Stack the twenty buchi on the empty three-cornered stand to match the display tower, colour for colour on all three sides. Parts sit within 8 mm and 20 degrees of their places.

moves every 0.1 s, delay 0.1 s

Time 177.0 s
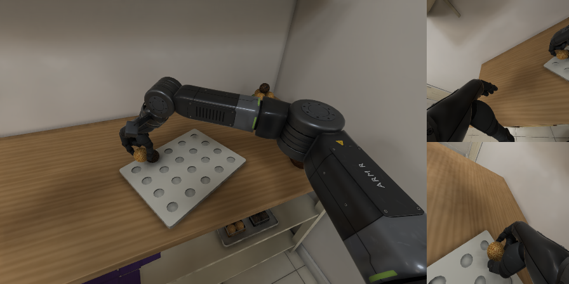C539 R449590348500600500406500533025t515518624i515572626m507544570r490540562l479540556e548547321 L413550274500600500568500427096t515512623i521394624m504394625r487393622l472396602e367525215 E485533

R555490509500502500500m500500497l500500498
R554491510499502500500i501491498m500500497r500501497l500501498
R555491509499502499500e544498491
R555491509500502499500t501509499m500500497r500501498l500501498e544497488
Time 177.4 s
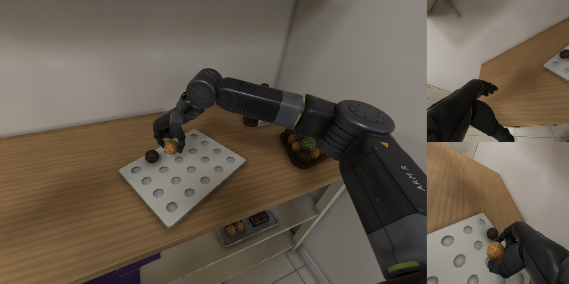C539 R471586352499600500407499536025t515518624i515571625m507544566r490541559l479540553e568547319 L412550274500600500568500427096t515512623i521394624m504394625r487393622l472396602e366525214 E485533

R556491509500502500500e543500486
R555491510500502500500e539501485
R555492510499502500500m500502499r499501499l500501499e537502483
R555492509499502500500e534501482
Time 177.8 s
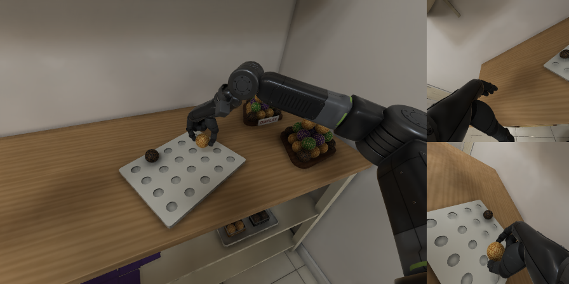C539 R494582356500600501408499539025t515518624i515571625m507544563r490541557l478541551e586546313 L412549274500600500568500427096t515512623i521394624m504394625r487393622l472396602e366525214 E485533

R555492509500502499500
R555491509500502499500
R555492509500503500500
R555491510
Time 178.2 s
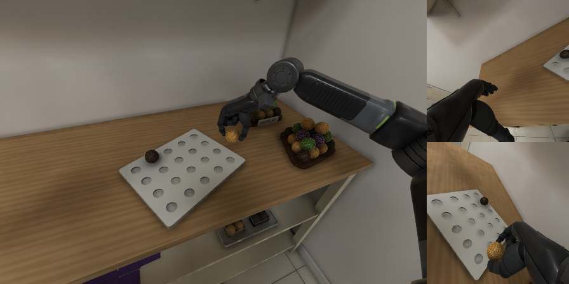C539 R517580361500600500409500541026t515518624i515571625m507546563r490542556l478542551e599547305 L412550274500600500568500427096t515512623i521394624m504394625r487393622l472396602e366525215 E485533

R555491510500502500500
R554491509500502499500e518499484
R555491509500503499500e516497485
R554491509e514498485
